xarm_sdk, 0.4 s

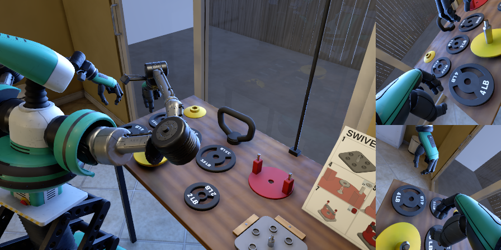R 405 -198 204, -1 1 -100, 70 72 0, 25, tips 15 27 123, 23 66 124, 6 67 124, -10 40 66, -21 39 59. L 444 35 148, 1 1 -100, -65 76 0, 26, tips 15 -26 124, 24 -66 125, 6 -67 125, -10 -40 66, -21 -39 59. Base. Camera -407 -813 803, 72 40 -56, 47 -88 -3
right.set_servo_cartesian([405.5, -198.2, 203.6, -180.0, -0.7, 135.7])
right.set_gripper_position(223)
right.move_thumb(15.2, 26.6, 123.5)
right.move_index(23.3, 66.1, 124.4)
right.move_middle(5.9, 67.4, 124.5)
right.move_ring(-10.0, 40.1, 66.1)
right.move_little(-21.1, 39.1, 59.0)
left.set_servo_cartesian([444.4, 35.1, 147.9, 179.9, 0.5, -139.2])
left.set_gripper_position(228)
left.move_thumb(15.3, -26.0, 124.0)
left.move_index(23.7, -66.2, 125.0)
left.move_middle(5.8, -67.3, 125.0)
left.move_ring(-10.2, -40.0, 65.8)
left.move_little(-21.2, -39.2, 59.2)
base.move(0.0, 0.0, 0.0)

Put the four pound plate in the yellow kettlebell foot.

right.set_servo_cartesian([416.3, -161.5, 142.1, -180.5, -0.7, 152.6])
right.set_gripper_position(237)
right.move_thumb(14.6, 25.4, 123.8)
right.move_index(24.0, 68.0, 125.1)
right.move_middle(5.9, 67.6, 125.1)
right.move_ring(-10.0, 40.4, 66.3)
right.move_little(-21.3, 39.4, 59.8)
left.set_servo_cartesian([434.0, 29.2, 100.4, 179.9, 0.4, -157.2])
left.set_gripper_position(241)
left.move_thumb(15.1, -25.6, 124.4)
left.move_index(23.7, -68.1, 125.0)
left.move_middle(5.8, -67.4, 125.4)
left.move_ring(-10.2, -40.8, 66.2)
left.move_little(-21.2, -39.2, 60.2)
